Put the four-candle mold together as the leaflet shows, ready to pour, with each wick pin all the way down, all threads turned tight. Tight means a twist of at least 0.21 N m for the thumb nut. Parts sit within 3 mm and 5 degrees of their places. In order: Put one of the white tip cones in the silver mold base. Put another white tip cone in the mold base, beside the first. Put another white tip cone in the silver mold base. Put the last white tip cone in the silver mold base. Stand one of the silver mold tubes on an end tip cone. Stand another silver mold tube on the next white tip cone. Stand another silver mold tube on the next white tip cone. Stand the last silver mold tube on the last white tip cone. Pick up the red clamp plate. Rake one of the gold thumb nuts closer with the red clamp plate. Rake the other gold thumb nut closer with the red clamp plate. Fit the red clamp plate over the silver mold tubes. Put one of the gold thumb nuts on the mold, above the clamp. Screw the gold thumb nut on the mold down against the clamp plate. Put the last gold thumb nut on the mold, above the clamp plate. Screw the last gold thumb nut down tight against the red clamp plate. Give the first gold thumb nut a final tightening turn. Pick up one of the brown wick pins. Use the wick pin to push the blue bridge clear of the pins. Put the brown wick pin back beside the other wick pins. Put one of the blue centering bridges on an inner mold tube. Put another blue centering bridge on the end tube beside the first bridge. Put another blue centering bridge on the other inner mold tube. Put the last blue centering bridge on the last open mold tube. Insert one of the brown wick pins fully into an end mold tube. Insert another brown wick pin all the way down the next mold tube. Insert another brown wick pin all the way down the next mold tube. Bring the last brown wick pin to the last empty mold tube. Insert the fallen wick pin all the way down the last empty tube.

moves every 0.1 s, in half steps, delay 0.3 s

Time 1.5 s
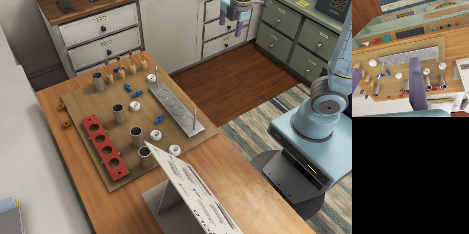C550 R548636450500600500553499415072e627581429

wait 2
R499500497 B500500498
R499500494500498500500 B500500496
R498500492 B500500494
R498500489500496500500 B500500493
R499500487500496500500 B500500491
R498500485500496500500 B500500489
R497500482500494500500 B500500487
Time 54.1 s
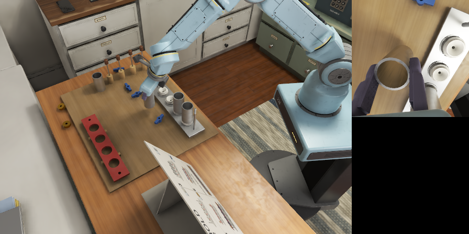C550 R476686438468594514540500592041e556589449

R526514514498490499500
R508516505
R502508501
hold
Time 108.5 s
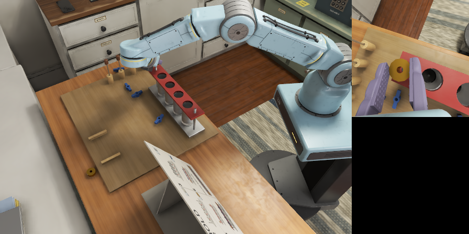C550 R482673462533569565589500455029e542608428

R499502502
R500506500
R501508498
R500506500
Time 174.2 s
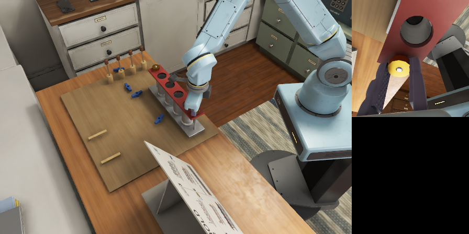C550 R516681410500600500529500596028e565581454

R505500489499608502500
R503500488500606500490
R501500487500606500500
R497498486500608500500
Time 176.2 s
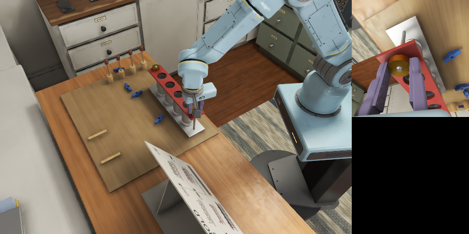C550 R511681405501600500403501476027e571575415

R504498509499612502500
R506498509499614502500
R507498507499612502500
R507498504499598502500e509504470
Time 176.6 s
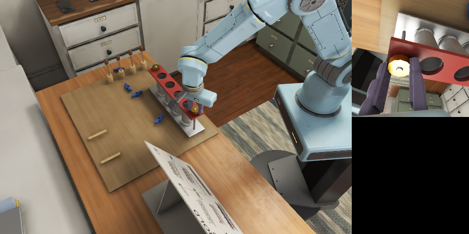C550 R512681408501600500418500558027e573575408

R506498502499574502510
R502498504499548502509
R500500504
R500502504500488500500
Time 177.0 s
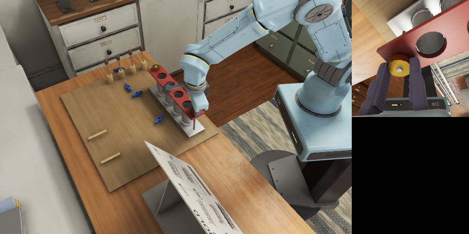C550 R514681409500600500481500598027e575577399

R496502502500462500500
R489500498500432500500
R486500496500404500500
R487500491500390500500
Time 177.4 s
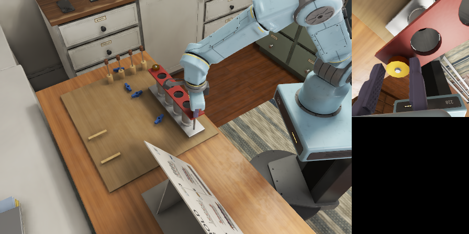C550 R514681410500600500487500599036e575577398

R489498488500388500500
R491500485502386501500
R494500484502386501500
R498500485500386500500
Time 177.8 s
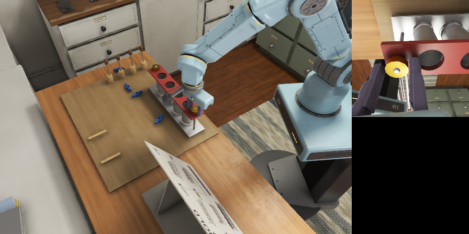C550 R511681409500600500424500565036e573576405

R501500484501386498500
R505500484500386500500
R508500484500386500500e495496537
R512500489502388501500e497496538
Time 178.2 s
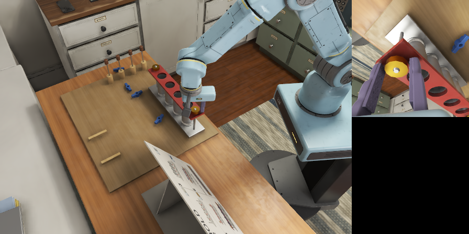C550 R510681406500600500400500494036e571575412

R514500490502386501500
R516500494500386500500
R518500497501388498500
R518500502501386498500
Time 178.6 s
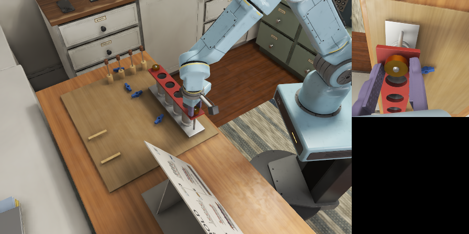C550 R512681402500600500449500414036e570574420

R517500504500384500500
R513500509500388500500
R512500510502386501500
R511502512500386500500
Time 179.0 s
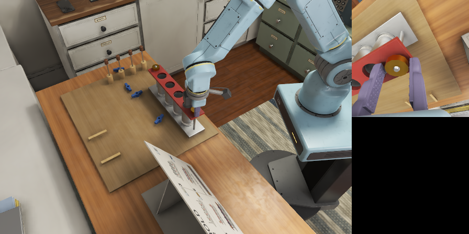C550 R516681402501600500524500403036e570574428

R509502515500388500500
R503500518500388500500
R501500517500390500500
R498500515500404500500
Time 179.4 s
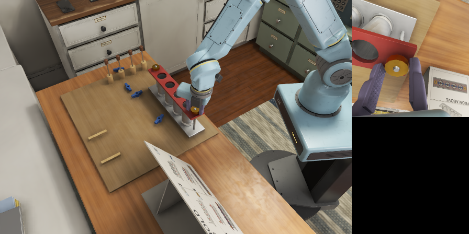C550 R519681404500600500594500465036e569574436

R498500511500424500500
R498500506500450500500
R498500503500478500500
hold
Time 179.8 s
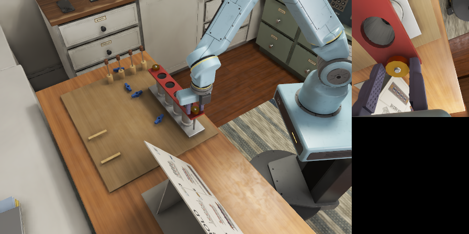C550 R519681408500600500594500534036e568576445

hold
hold
R498500499500502500500
R497500498500502500484
R497500498500502500500
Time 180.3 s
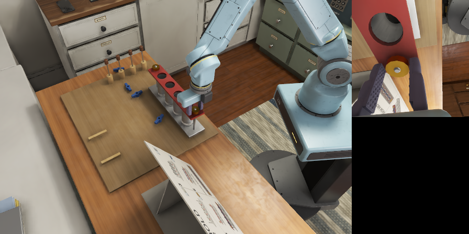C550 R518681409500600500584500554036e568576448

hold
hold
hold
hold
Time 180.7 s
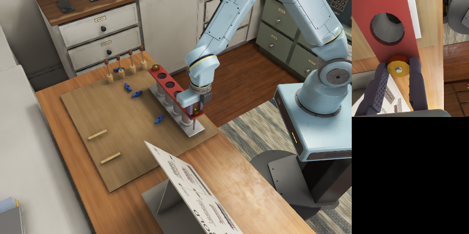C550 R518681408500600500585500553030e567577447

R501500498500504500500
R502500497500524500500
R502500494500550500500e500496488
R502500489500578500500
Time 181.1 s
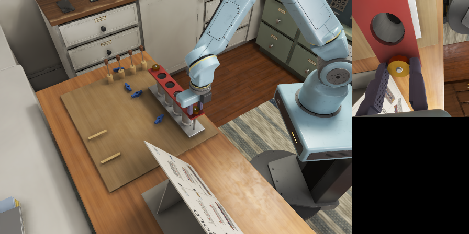C550 R518681408500600500585500553029e567577447

R501500487500598500500
R497500486500610500500
R494500487499614502500
R491500487499616502500
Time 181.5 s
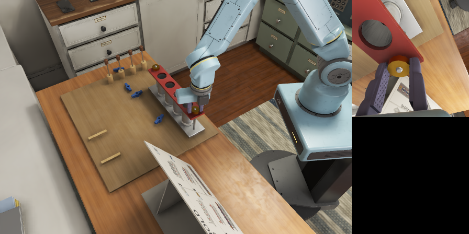C550 R518681407500600500599500510029e568576444

R489500488499616502500
R487500491500614500500
R484500495500616500500
R484500499499616502500
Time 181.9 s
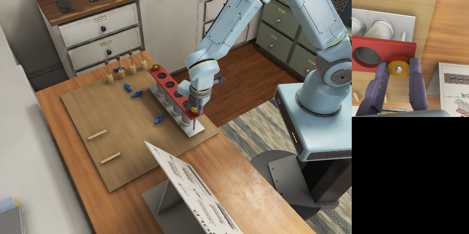C550 R517681404500600500572500431029e569574435

R483500501499614502500
R485500505500614500500
R486500507498614499500
R486500510497614501500
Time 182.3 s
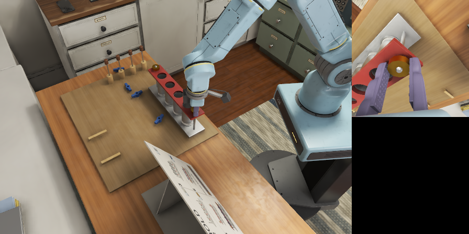C550 R515681402500600500504500400029e570573426

R490500512499614502500
R493500515500616500500e504504474
R495500516500614500500
R499500516499616502500
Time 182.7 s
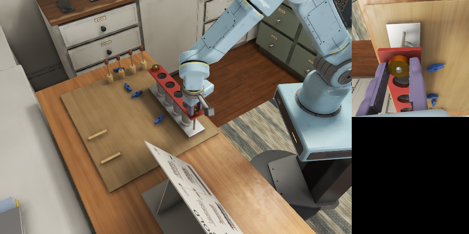C550 R512681404501600500419500441029e571574418

R502500515500614500500
R506500513500614500500
R509500513500612500500
R511500509500614500500
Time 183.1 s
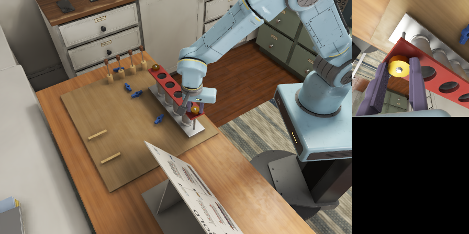C550 R511681406500600500401500513029e572575412

R512500508500610500500
R511500505500592500500
R508500503500566500510
R505500503500538500507
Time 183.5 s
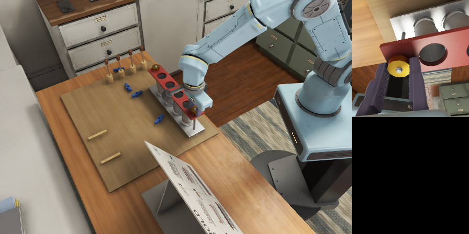C550 R513681409500600500456500590029e574576403

R501500506500510500500
R497502505500480500500
R493500500500452500500e492492528
R489500495500422500500
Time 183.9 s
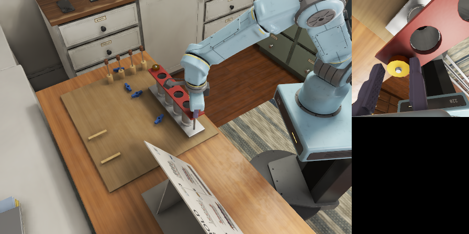C550 R514681410500600500497500600036e576577397

R487500494500398500500
R487500491500386500500
R487498487500386500500
R491500485500388500500
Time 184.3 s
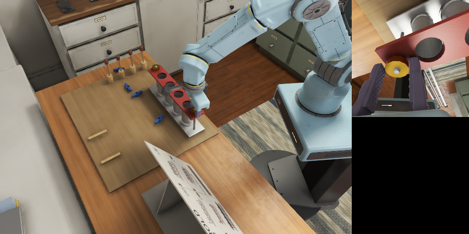C550 R513681410500600500454500589036e574576402

R494500484500386500500
R498500485502384501500
R504500483502384501500
R506500483500386500500
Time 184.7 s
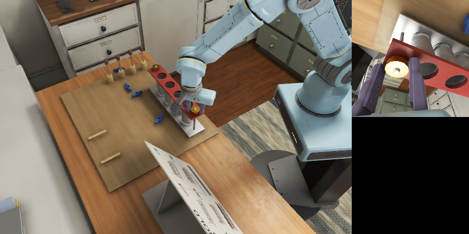C550 R510681407500600500402500522036e572575410

R509500487501388498500
R512500489503386499500
R515500491500386500500
R516500494500388500500e497496541
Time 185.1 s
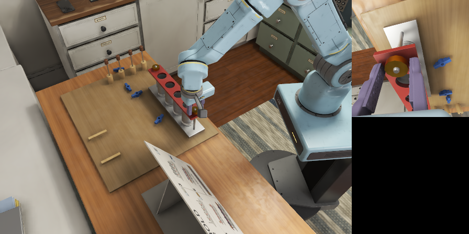C550 R511681403500600500421500439036e570575417

R517500499500386500500
R518500502500388500500
R517500504500386500500
R513502509502386501500
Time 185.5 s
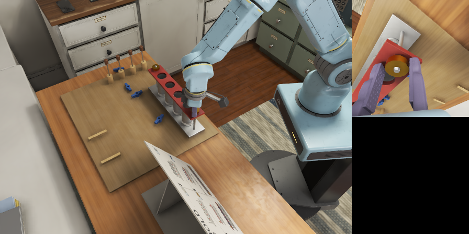C550 R514681402500600500485500401036e570574424

R511502512502386501500
R510500514501386498500
R508500517501388498500
R504500517500388500500
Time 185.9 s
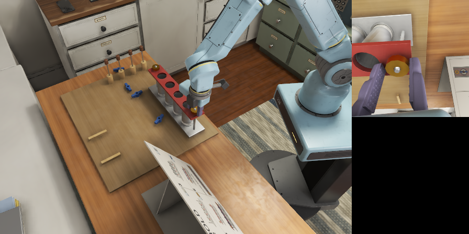C550 R518681403500600500574500433036e569574433

R499500516500392500500
R499500513500408500500
R496500510500432500500
R497500505500462500500
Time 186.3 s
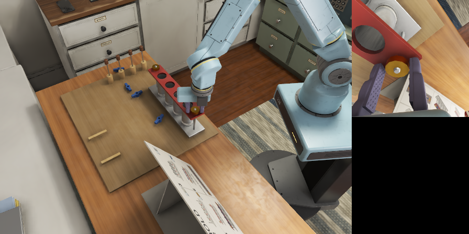C550 R519681407500600500599500512036e569575442

hold
R500500500500498500500
hold
hold
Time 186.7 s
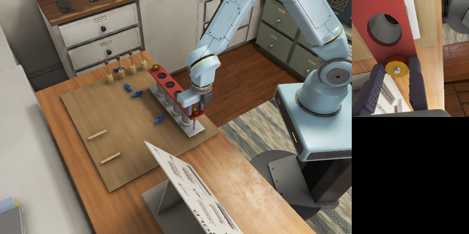C550 R518681409500600500585500553036e567576447

R498500499500494500500
R496500500500486500484
R496500500500488500500
hold
hold
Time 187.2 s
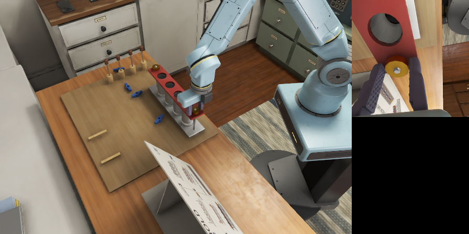C550 R518681409500600500584500554036e567577448

hold
hold
R502500501500502500490
R501500498500520500500
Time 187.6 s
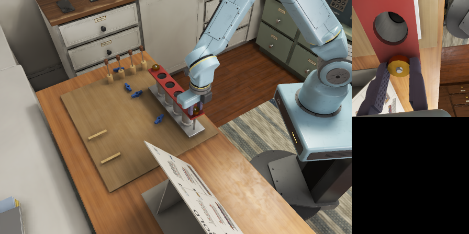C550 R517681408500600500581500559028e567577448

R503500495498544499500e503498492
R504500493498572499500
R504500490498596499500
R501500487500606500500
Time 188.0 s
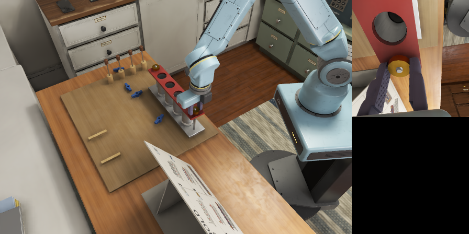C550 R517681408500600500582500557027e567577447

R499500487500608500500
R496500488500612500500
R493500488500612500500
R489500491500614500500
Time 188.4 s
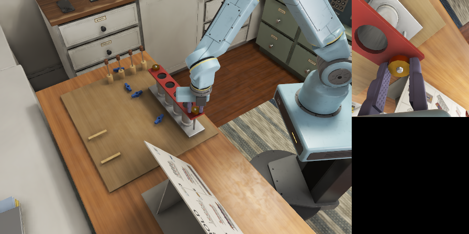C550 R518681406500600500600500491027e568575441

R488500492500614500500
R486500496499616502500
R487500499499612502500
R486500500498614499500
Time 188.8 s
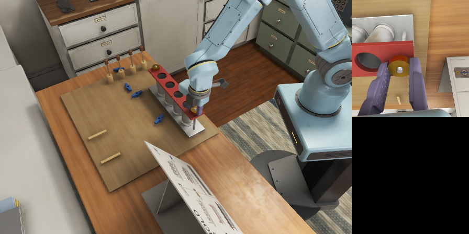C550 R517681404500600500567500426027e570574432

R486500503498614499500e500504474
R487500506499614502500e502502475
R489500510499614502500
R491500511499614502500
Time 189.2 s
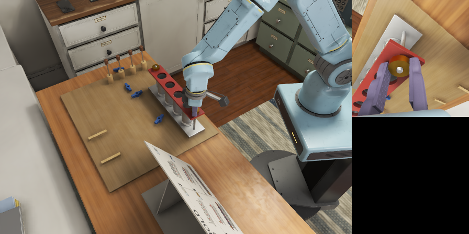C550 R514681403500600500475500403027e570574423

R494500513499614502500
R496500514499614502500
R499500513499616502500
R501500513500602500500
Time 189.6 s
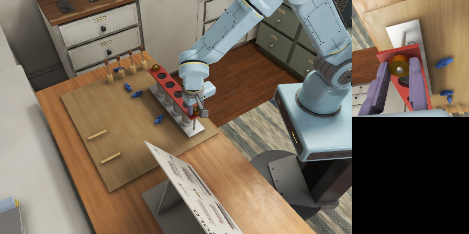C550 R512681404500600500415501447027e571575416

R504500509498582499500
R503500507498552499490
R502500504500522500500
R500500500
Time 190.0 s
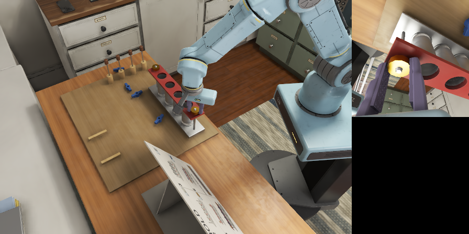C550 R511681407500600500406500535029e572575409

hold
hold
hold
R500500500500516500500
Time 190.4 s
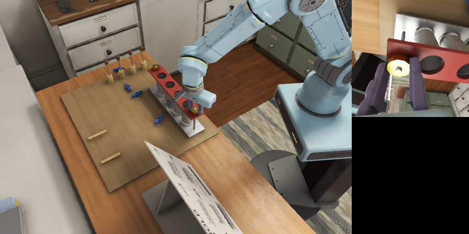C550 R512681408500600500417500556029e573575408

R502500501500532500500
R503500502500548500500
R505500503500562500500
R507500504500568500500
R508500505500568500500
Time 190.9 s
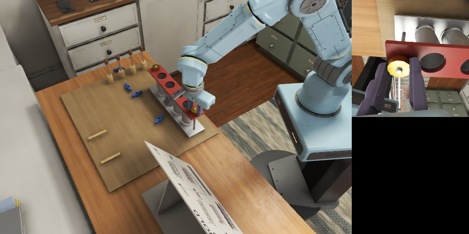C550 R512681408500600500427500568028e573576406

R508500503500558500500
R506500499500542500500
R503500499500524500500
hold
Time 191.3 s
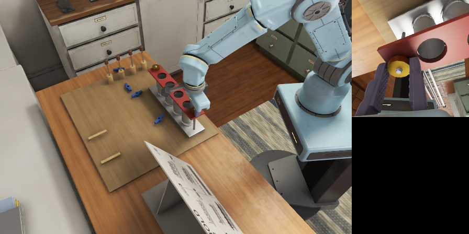C550 R513681409500600500467500594029e574577401

hold
R502500501500502500510
R501500503500500500507
R500500504
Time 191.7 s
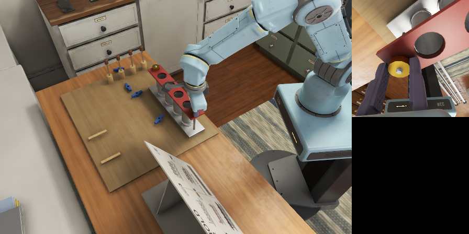C550 R514681409500600500480500598029e575577399

hold
hold
hold
hold
